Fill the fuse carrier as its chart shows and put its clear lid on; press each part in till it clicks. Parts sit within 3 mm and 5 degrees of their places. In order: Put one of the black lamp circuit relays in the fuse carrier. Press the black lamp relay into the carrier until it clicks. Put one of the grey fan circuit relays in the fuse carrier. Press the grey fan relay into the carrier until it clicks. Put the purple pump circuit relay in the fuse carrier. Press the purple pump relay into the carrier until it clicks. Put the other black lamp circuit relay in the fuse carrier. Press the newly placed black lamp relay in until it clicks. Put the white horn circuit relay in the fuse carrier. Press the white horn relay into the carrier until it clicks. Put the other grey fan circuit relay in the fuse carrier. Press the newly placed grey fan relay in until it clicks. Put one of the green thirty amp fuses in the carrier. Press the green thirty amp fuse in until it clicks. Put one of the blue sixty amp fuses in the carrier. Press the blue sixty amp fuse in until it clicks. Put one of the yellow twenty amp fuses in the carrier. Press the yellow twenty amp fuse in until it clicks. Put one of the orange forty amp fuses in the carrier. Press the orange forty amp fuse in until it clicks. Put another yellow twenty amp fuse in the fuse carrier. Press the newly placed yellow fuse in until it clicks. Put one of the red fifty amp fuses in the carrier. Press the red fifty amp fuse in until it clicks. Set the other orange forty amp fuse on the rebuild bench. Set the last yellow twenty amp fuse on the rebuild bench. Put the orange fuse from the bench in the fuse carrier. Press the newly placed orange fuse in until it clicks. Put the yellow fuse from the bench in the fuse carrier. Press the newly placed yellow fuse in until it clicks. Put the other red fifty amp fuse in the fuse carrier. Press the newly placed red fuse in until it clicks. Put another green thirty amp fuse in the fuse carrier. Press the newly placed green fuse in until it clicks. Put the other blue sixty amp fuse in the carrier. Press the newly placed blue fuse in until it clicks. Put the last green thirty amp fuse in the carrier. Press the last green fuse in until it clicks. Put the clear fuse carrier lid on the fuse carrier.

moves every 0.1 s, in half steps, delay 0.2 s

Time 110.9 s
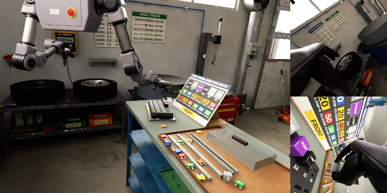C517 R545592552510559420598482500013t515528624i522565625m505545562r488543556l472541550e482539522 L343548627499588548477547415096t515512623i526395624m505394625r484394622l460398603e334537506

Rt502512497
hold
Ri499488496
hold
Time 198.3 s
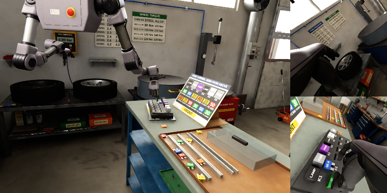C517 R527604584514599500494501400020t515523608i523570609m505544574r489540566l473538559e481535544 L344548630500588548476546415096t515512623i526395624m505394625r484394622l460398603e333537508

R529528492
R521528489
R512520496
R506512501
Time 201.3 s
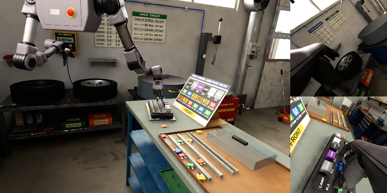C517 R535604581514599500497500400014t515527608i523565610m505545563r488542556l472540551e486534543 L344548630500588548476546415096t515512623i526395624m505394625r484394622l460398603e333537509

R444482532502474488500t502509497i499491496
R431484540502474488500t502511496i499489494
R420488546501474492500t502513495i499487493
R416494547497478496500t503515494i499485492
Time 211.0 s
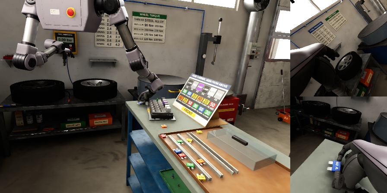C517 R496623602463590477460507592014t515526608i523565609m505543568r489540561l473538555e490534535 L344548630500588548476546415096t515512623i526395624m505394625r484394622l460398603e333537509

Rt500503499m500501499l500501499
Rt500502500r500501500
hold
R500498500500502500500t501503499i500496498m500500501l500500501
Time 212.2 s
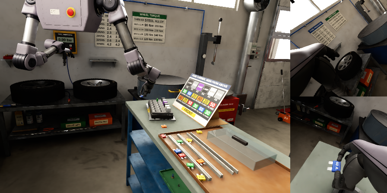C517 R501607600483596478476517595014t515526608i522565610m505544564r488543557l472540552e489536515 L344548630500588548476546415096t515512623i526395624m505394625r484394622l460398603e333537509

R522476487510520468500i499482489m500500499
R524482486510522468500i499482490
R524486482512522470500
R525488480512520468500
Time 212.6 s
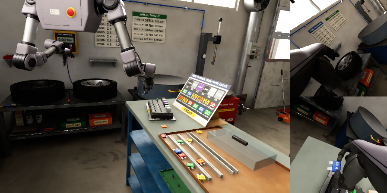C517 R506601598502599485494515599014t515526608i522565610m505545563r488543556l472540551e485537505 L344548630500588548476546415096t515512623i526395624m505394625r484394622l460398603e333537508

R527490480512518468500
R527492478513518466500
R531492475513518464500
R530492473511516464500
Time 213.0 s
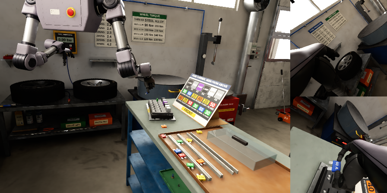C517 R512598594522597491511507599014t515526608i522565610m505545562r488543556l472540551e478537498 L344548630500588548476546415096t515512623i526395624m505394625r484394622l460398603e333537509

R529492476509512464500
R529494476509508462500
R527498476509506462500
R527500478509504462500
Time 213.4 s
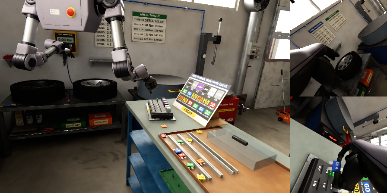C517 R519595590544590495522494597014t515526608i522565610m505545562r488543556l472540551e472537492 L344548630500588548476546415096t515512623i526395624m505394625r484394622l460398603e333537508

R523504480507500465500
R522506483507498465500
R518508483507494467500
R516510484507492467500t503515494i499486493l500501499
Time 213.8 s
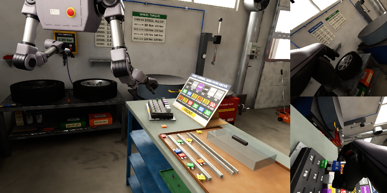C517 R525594585565576499522483596014t515526608i522565610m505545562r488543556l472540551e472535488 L344548630500588548476546415096t515512623i526395624m505394625r484394622l460398603e333537509

R516512486509490466500i499485492
R514512488510488468500t502511496i499489495r500500499
R514512488510486472500
R512514488509484477500t503514494i499487493
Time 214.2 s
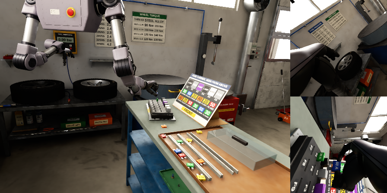C517 R529596582581558506512474596014t515526608i522565610m505545562r488543556l472540551e476534487 L344548630500588548476546415096t515512623i526395624m505394625r484394622l460398603e334537508

R507522493506490485500t502512495i499489494
R502530500503496493500t502514494i499487493
R498532502t501509497i499491496
R500526500t502508497
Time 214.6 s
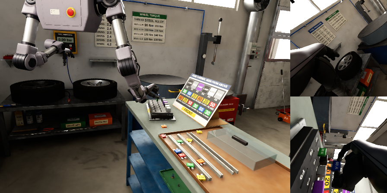C517 R532598580589543516498467594014t516526608i522565610m505545562r488543555l472541550e480533488 L344548630500588548476546415096t515512623i526395624m505394625r484394622l460398603e333537509

R500516500i499492496
R500506500
Rr500500501
hold
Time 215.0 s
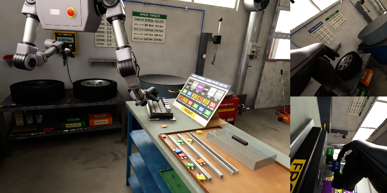C517 R531603580589542517498467594014t516526608i522565610m505545562r488543555l472541550e479535491 L344548630500588548476546415096t515512623i526395624m505394625r484394622l460398603e334537508

R500502500
R500508500
R502512500500500502500
R502514500
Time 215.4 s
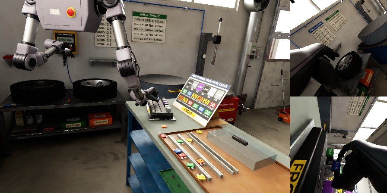C517 R531604580589542517498467594014t516526608i522565610m505545562r488543556l472541550e479535491 L344548630500588548476546415096t515512623i526395624m505394625r484394622l460398603e333537508

R500512500
R498512500
R498514498
R498516498t502511496i499490495
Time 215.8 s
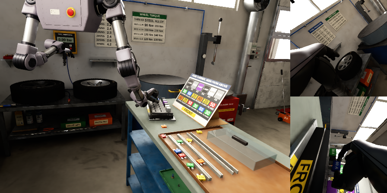C517 R532606580589543517498467594014t516526608i522565609m505545562r488543556l472541550e479535493 L344548630500588548476546415096t515512623i526395624m505394625r484394622l460398603e333537508

R498514498t502512496i499488494
R498508498t503514495i499486493
R500504500t503516494i499484492
Rt504518493i499483491
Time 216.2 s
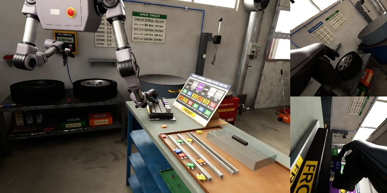C517 R531607581589543517498466594014t515526608i523565609m505545562r488543556l472541550e479536494 L344548630500588548476546415096t515512623i526395624m505394625r484394622l460398603e334537508

Rt504519492i499482490
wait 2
Rt502510497i499490496
Rt500500501i500499500
Rt500499500i500501500
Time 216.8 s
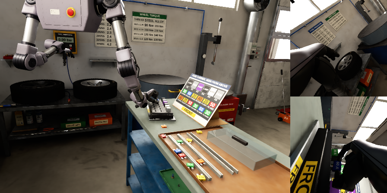C517 R531607581589543517498466594014t515526608i523565609m505545562r488543556l472541550e479536494 L344548630500588548476546415096t515512623i526395624m505394625r484394622l460398603e333537508

hold
Rt500499500i500501500
R500504500t500498500i500502500
Rt500494501i500506501m500500501
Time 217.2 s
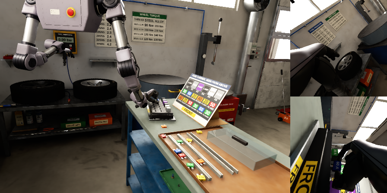C517 R531607581589543517498466594016t514525608i523566609m505545562r488543556l472541550e479536494 L344548630500588548476546415096t515512623i526395624m505394625r484394622l460398603e333537508

Rt501494501i501508501m500499505r500498504l500499504
Rt501497500i501509501m500499506r500497506l501497505
Ri501508502m500500506r500497507l500499505
R501496504i501507502m500500506r500499506l500499505
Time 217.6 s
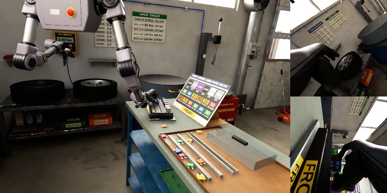C517 R531608580589543517498466594022t514520609i523568609m505545564r488543557l472540551e479536494 L344548630500588548476546415096t515512623i526395624m505394625r484394622l460398603e333537508

R499486504m500500505l500499504
R501478504i500505501m500499504
R500478500i500499500r500500501
R503484490i499496499l500500501
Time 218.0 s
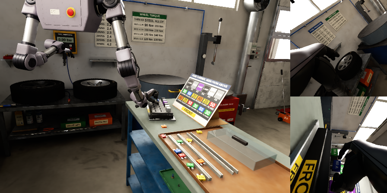C517 R531607580588543517498466594025t515520608i524576610m505544572r489540565l473538558e479535493 L344548630500588548476546415096t515512623i526395624m505394625r484394622l460398603e333537508

R506494473
R509500466
R508504471i500499500
R502506486
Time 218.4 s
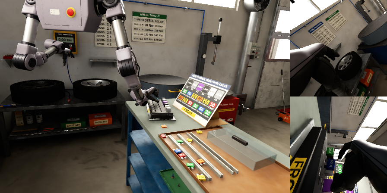C517 R532603579589543517498467594024t515520608i523573609m505543574r489540566l473538559e480534490 L344548630500588548476546415096t515512623i526395624m505394625r484394622l460398603e333537509

R501510492
R499514496
R498514500
R496514501
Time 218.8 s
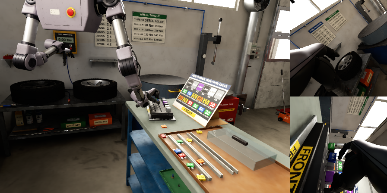C517 R533605574589543517498467594023t515520608i523573609m505543574r489540566l473538560e481533488 L344548630500588548476546415096t515512623i526395624m505394625r484394622l460398603e333537509

R496516501
R496518499
R494520499
R493520495i500497501
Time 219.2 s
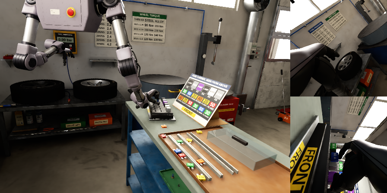C517 R533606575589543517498465594024t515520608i523574609m505543574r489540566l473538560e480534490 L344548630500588548476546415096t515512623i526395624m505394625r484394622l460398603e334537508

R496516488
R496514488
R495512495i499496500
hold
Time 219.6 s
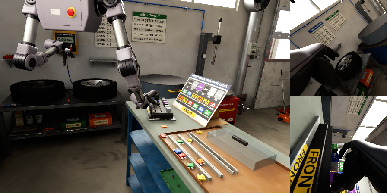C517 R533607575589543518498465594024t515520608i523574610m505543574r489540566l473538560e480534491 L344548630500588548476546415096t515512623i526395624m505394625r484394622l460398603e334537508

Ri499495499
hold
Ri499495500
hold
R497502494t500501500i500498500
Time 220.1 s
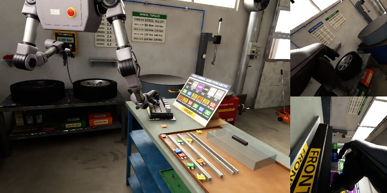C517 R533607575589543518499465594024t515520608i523574610m505543574r489540566l473538560e480534491 L344548630500588548476546415096t515512623i526395624m505394625r484394622l460398603e333537508

R499482494t501504500i500496499m500500499r500500499l500500499
R501462496t500501500i500498499m500500501r500500501l500500499
R504446499l500500501
R510444488502502502500m500500501r500500501l500500501
R521452463509510509500
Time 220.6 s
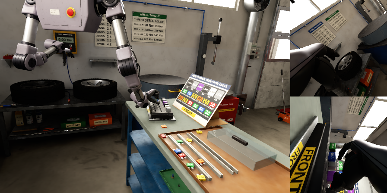C517 R532604574588544517499466594020t516522608i523571609m505543574r489540565l473538559e481533487 L344548630500588548476546415096t515512623i526395624m505394625r484394622l460398603e333537509

R539462436515518518500
R557468417520526525500
R571476405520532529500
R578490398519538534500
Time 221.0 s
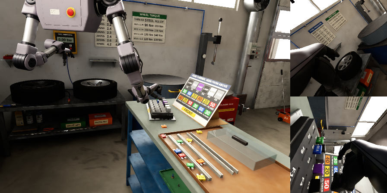C517 R537594567586549514507462592022t515521608i523571609m505543575r489540566l473538560e485527478 L344548630500588548476546415096t515512623i526395624m505394625r484394622l460398603e333537509

R582504397518542538500
R582518395518546538500
R580530395516548538500
R576542396514550540500
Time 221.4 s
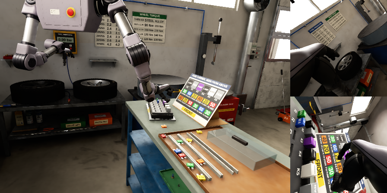C517 R552592547574568501539456581022t515521608i523571609m505543575r489540566l473538560e495515469 L344548630500588548476546415096t515512623i526395624m505394625r484394622l460398603e333537509

R576550394514552542500
R572552397514552540500
R570554395516554538500
R567554391520556538500
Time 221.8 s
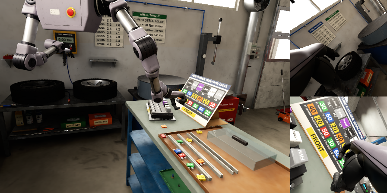C517 R567601525549586489575465557022t515521608i523571609m505543575r489540566l473538560e502508467 L344548630500588548476546415096t515512623i526395624m505394625r484394622l460398603e333537508

R561552390521558535500
R552544396523558531500
R541538407522552525500
R533532420521544517500
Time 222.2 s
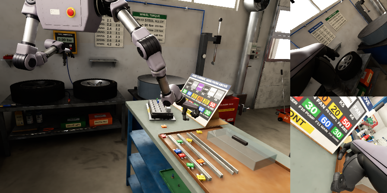C517 R579612503519597488597484519022t515521608i523571609m505543575r489540566l473538560e506508471 L344548630500588548476546415096t515512623i526395624m505394625r484394622l460398603e333537509

R520524443516532510500
R508512471507518505500
hold
hold
